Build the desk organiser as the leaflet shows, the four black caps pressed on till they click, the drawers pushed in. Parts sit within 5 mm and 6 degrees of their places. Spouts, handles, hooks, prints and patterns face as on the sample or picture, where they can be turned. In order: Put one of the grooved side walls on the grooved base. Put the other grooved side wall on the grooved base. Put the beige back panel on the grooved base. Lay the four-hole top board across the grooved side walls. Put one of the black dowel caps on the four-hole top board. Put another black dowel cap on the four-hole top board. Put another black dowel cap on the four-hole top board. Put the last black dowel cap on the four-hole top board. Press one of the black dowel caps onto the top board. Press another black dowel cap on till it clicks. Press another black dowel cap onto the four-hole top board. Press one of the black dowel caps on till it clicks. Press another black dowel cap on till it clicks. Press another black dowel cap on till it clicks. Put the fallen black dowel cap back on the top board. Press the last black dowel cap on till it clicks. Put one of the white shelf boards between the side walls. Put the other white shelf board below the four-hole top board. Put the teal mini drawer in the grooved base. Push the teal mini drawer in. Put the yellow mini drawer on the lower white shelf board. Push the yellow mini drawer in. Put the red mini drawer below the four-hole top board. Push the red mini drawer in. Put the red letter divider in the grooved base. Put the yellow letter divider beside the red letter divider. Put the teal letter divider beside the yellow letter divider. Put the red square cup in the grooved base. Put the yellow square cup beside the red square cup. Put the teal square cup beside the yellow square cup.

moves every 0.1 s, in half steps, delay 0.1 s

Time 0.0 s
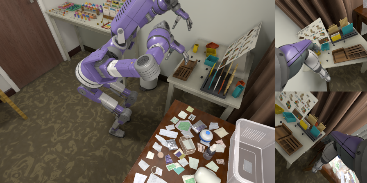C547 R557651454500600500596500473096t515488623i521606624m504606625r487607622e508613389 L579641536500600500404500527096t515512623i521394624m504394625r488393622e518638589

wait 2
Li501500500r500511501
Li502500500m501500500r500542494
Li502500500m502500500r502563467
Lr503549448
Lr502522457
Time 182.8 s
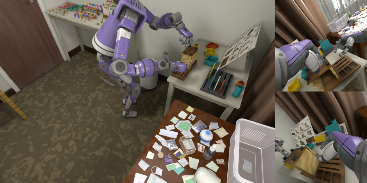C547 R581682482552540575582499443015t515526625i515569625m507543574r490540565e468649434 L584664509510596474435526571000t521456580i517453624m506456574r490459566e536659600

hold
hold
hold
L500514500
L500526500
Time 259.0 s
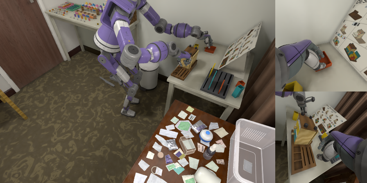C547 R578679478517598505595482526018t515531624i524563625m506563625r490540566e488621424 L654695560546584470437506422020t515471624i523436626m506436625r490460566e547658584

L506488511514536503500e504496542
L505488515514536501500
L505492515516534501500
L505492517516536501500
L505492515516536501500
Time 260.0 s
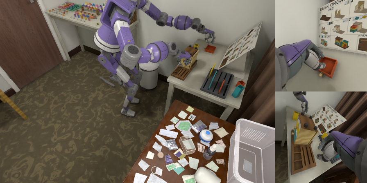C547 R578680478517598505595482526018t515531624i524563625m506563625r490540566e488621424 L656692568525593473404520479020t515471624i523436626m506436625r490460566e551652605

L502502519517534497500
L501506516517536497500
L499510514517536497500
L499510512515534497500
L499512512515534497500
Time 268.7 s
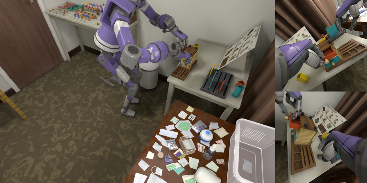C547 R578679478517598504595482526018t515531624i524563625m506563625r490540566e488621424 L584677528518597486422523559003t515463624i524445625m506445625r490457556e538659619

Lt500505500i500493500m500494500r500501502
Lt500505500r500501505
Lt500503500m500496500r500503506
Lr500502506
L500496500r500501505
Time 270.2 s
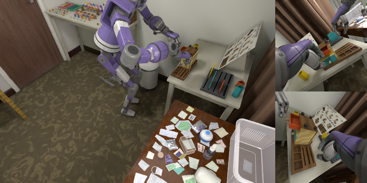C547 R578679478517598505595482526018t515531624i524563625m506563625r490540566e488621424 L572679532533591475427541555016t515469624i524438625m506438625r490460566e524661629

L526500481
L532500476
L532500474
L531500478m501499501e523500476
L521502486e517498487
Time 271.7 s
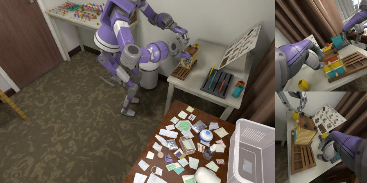C547 R578680478517598504595482526018t515531624i524563625m506563625r490540566e488621424 L586665526527591468424541550016t515469624i524438625m507438626r490460566e535658623

L532410486508502491500e565462463
L525420489517502485500
L514448493515500489500
L504482499505500495500
hold
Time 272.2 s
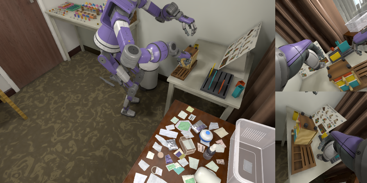C547 R578680478517598504595482526018t515531624i524563625m506563625r490540566e488621424 L593646523533591475427542554016t515468624i524438625m507438626r490460566e551649614

hold
hold
B503495500
B509488500
B515480500
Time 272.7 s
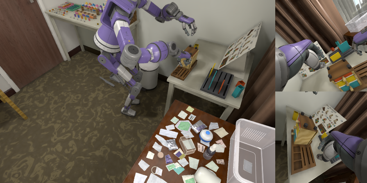C547 R578679478517598504595482526018t515531624i524563625m506563625r490540566e488621423 L593646523534591474427542554016t515468624i524438625m507438626r490460566e551649614

B520473500
B522469500
B523469500
B520472500
B516478500
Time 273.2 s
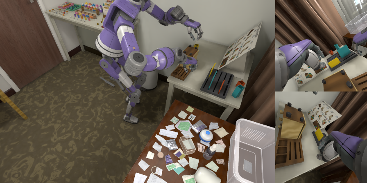C547 R585680460517598505595482526018t515531624i524563625m506563625r490540566e495621408 L600646505534591475427542554016t515468624i524438625m507438626r490460566e557649598

B511485500
hold
hold
hold
hold
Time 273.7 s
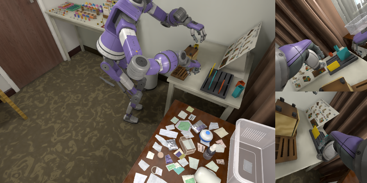C547 R587679454517598505595482526018t515531624i524563625m506563625r490540566e498621400 L602646500534591475427542554016t515468624i524438625m507438626r490460566e560649591

hold
hold
L500500500
hold
hold
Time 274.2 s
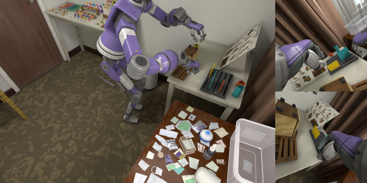C547 R587679454517598504595482526018t515531624i524563625m506563625r490540566e498621400 L602646500534591475427542554016t515468624i524438625m507438626r490460566e560649591

R530486494504514501500t500499500m500501500
R557472490507526504500t500504499i499498499m500499499r500500499
R572468487509532504500t500501500i500499500m500499500r499500500
R575470483509534504500t500504499i500498500r500500499
R576474479509534504500t501508498i500496499m500497499r500500498
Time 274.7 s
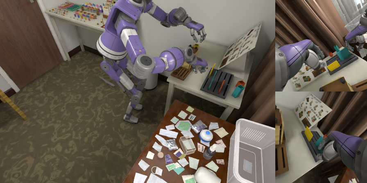C547 R597675452516598506598483511015t515532624i523562625m506562624r490540566e504622402 L602646500534591475427542554016t515468624i524438625m507438626r490460566e560649591

R576480477509532506500t501514496i499493498m500494498r500500497e560500527
R580488478509532506500t500496502i500502501m500501501r500500501e563500532
R584492479509532504500e566502538
R584504479511532504500e564506544
R587512477511532504500
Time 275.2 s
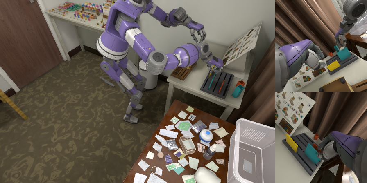C547 R620671446513598512597490477014t515533624i524561626m506562625r490540565e521623410 L602646500534591475427542554016t515468624i524438625m507438626r490460566e560649591

R581532476511532504500t500499500
R572548476511532504500
R554572479513532505500
R532580484512528502500
R514556491506518501500
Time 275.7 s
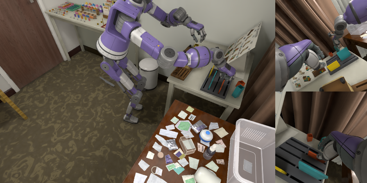C547 R638683441512597521586500449016t515531625i524562626m506562625r490540566e536627426 L602646500534591475427542554016t515468624i524438625m507438626r490460566e560649591

R503522495
R500504498
hold
hold
hold
R496512499
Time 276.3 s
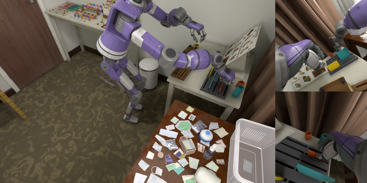C547 R639688440513597521583501445016t515531625i524562626m506562625r490540566e538630430 L602646500534591475427542554016t515468624i524438625m507438626r490460566e560649591

R496526499
R496544497
R500552500t500504500i500496500m500497500e504514519
R500542500t500506500i500494500m500495500
R500522500t500506500i500493500m500495500
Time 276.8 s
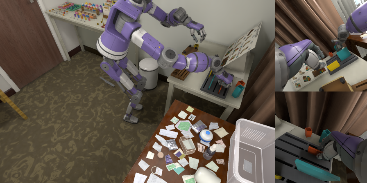C547 R639694440513597521583501445016t515531625i524562626m506562625r490540566e538633433 L602646500534591475427542554016t515468624i524438625m507438626r490460566e560649591

Rt500506500i500493500m500495500
R500502500t500505500i500494500m500495500
Rt500500499i500498499m500495500
R500500500t500506498i499494498m500498499
R500494500t501514496i498492497m500496498r500500498
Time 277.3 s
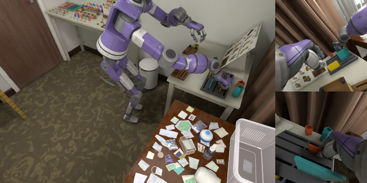C547 R639699440513597521583501445003t515537625i525554627m506555626r490540566e539634434 L602646500534591475427542554016t515468624i524438625m507438626r490460566e560649591

R500482500t502521492i498492496m500495496r500500497
R500454500t502523491i498492496m500494496r500500497
R500434500i498492496r500500497
R500452500t502521492r500500497
R500480500502500500500t504521493
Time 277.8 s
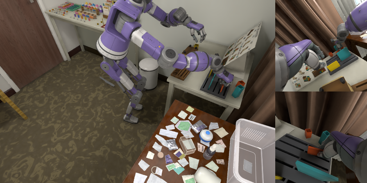C547 R639691440513597521583500445001t514538625i524551626m507555625r490540562e538631431 L602646500534591475427542554016t515468624i524438625m507438626r490460566e560649591

Ri498494497m499492496r500501497
hold
hold
R496456509501502504500t505521492i498494497r500501498
R490414520505506507500e504460480
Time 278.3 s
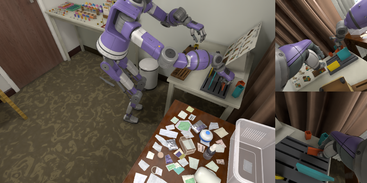C547 R639688440513597522583501445001t514537625i524551626m507555625r490541558e538630430 L602646500534591475427542554016t515468624i524438625m507438626r490460566e560649591

R478396534506508509500e501454476
R462412543508508512500t506521492r500501499e497464477
R444440554508506512500e487480475
R430462563510508512500
R417496564510508512500
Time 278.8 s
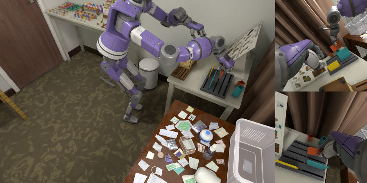C547 R631667449507596526579510440001t514537625i524551626m507555625r490543556e537622424 L602646500534591475427542554016t515468624i524438625m507438626r490460566e560649591

R414516560510508512500
R410530557511508515500
R411534553513510515500e473522484
R408538550514510513500e469524483
R409538546514510513500e468526485
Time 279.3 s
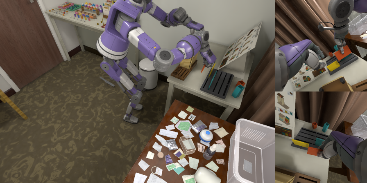C547 R608670465500594535572524435001t514537625i524551626m507555625r490543556e529627419 L602646500534591475427542554016t515468624i524438625m507438626r490460566e560649591

R408542548516512513500t507522492i498494497m498491496e467530491
R414546549516512513500e470532496
R432558553512510511500
R448568554510508510500
R470562547m500493497
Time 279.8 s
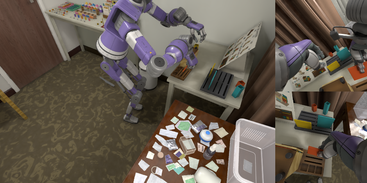C547 R586682478495588546562539432001t515537625i524551626m505555625r490543556e522635417 L602646500534591475427542554016t515468624i524438625m507438626r490460566e560649591

R487550532
R499528516
R500514508
hold
R500502500
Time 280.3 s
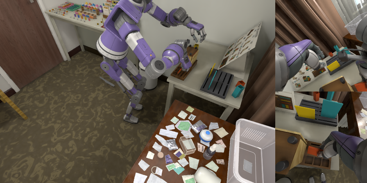C547 R581693486493587549560543432001t515537625i524551626m506555625r490543556e521642421 L602646500534591475427542554016t515468624i524438625m507438626r490460566e560649591

hold
hold
R500500500
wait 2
R500500500500496498500
R502500500500492498500
R502500498500490498500
R502498498500492498500
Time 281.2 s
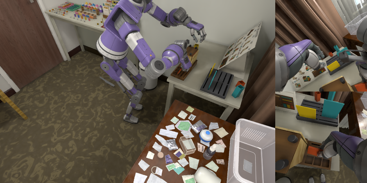C547 R582693486492587549562542434001t515537625i524551626m506555625r490543556e521642421 L602646500534591475427542554016t515468624i524438625m507438626r490460566e560649591

R502500498500494498500
hold
R500500500
hold
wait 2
R500508500502500500500
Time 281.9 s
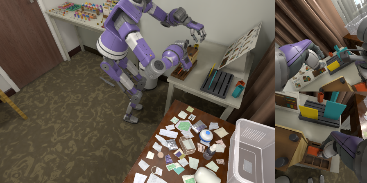C547 R582693486491587548565542437001t515537625i524551626m506555625r490543556e521641421 L602646500534591475427542554016t515468624i524438625m507438626r490460566e560649591

R502516500
R508514500
R514506501498498498500
R504502503490500488500e504498503
R485500505482504478500
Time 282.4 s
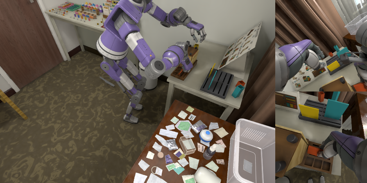C547 R584696486492587548566541437001t515537625i524552626m506554625r490543556e521642422 L602646500534591475427542554016t515468624i524438625m507438626r490460566e560649591

R473498502478504471500
R471500500477504473500
R481504504478502479500
R490508510478502489500
R498514512480502498500
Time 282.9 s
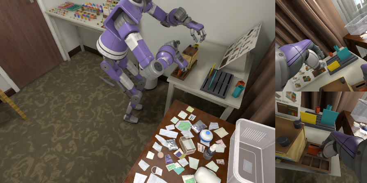C547 R579696487513594530570513430001t515537625i524552626m506555625r490543556e519645423 L602646500534591475427542554016t515468624i524438625m507438626r490460566e560649591

R502516509487500503500
R503512505493500505500t507523491i499494497m500492496
hold
hold
hold
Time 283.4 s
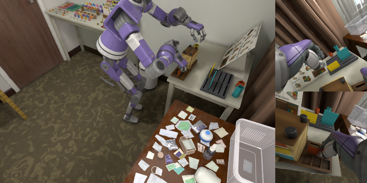C547 R579698488512597522570507429001t515538625i524552626m507555625r490543556e522647428 L602646500534591475427542554016t515468624i524438625m507438626r490460566e560649591

Rt505517494i499497499m499494497 L535524489506500511500
Rt502506499i499499500m500498499 L566548477512502523500
Rt500499500i500501500m500501500 L572566468515502528500
R500504500t500499500i500501500m500501500 L558574465515500528500
Rt500499499i500502500m500502500 L557576461517498526500
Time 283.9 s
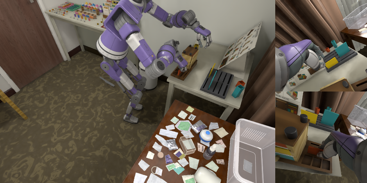C547 R579698488512597522570507429004t515535626i524552626m507556625r490543556e522647428 L613656495519597482423526558016t515468624i524438625m507438626r490460566e564647585

Rt500499500i501507502m500503500 L562574460519498526500
Rt501496499i501509500m500506500r500499501 L565570461519496525500
R500496500i500512500r500499505 L568568459520494523500
R500472500500498500500t500499499i499506498m500502500r500499505e510486492 L562562460520494521500
R500444500i499502499r500499505e515476489 L553554462519496516500
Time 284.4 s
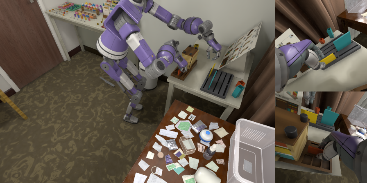C547 R579698488512597522570508429016t515531625i524561626m507562625r490542559e522648428 L629675485496600499418497557016t515468624i524438625m507438626r490460566e570642564

R494436489500490500500r500499505e503468474 L541544472516496512500
R485446466500476500500t500501500i500499500r500499504e477458446 L521522486509498506500
R477462444500466500500r500499503e449450422
R476474430500462500500e431444418
R478484422498462502500e420440422
